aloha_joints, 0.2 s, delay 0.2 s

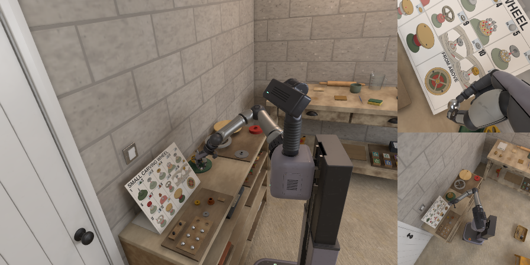R joints 132 64 40 118 -111 -47 56, 503 -208 133, 0 0 -100, 100 9 0, 7, tips 13 25 105, 13 52 106, 6 37 57, -8 35 50. Torso joints 784. Base. Camera 179 902 976, 24 -85 -47, -97 -22 -11
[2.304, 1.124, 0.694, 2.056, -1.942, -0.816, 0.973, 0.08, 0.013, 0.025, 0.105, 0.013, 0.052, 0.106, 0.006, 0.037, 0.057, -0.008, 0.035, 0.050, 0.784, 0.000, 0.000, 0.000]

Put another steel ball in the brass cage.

[2.398, 1.229, 0.646, 1.843, -1.827, -0.887, 0.812, 0.00, 0.014, 0.033, 0.103, 0.014, 0.044, 0.104, 0.005, 0.037, 0.056, -0.008, 0.035, 0.050, 0.784, 0.000, 0.000, 0.000]
